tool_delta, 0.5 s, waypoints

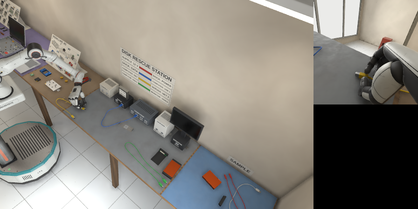R -485 1541 1320, 36 84 -40, -34 -28 -90, 1, tips 25 49 154, 26 83 155, 9 62 106, -14 57 93, -30 56 84. Base. Camera 1550, 8 73 68, 99 -11 0

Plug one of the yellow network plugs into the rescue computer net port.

R501475497506500503502t500499500i499503502m500500500r500500501l500500500 B500501500
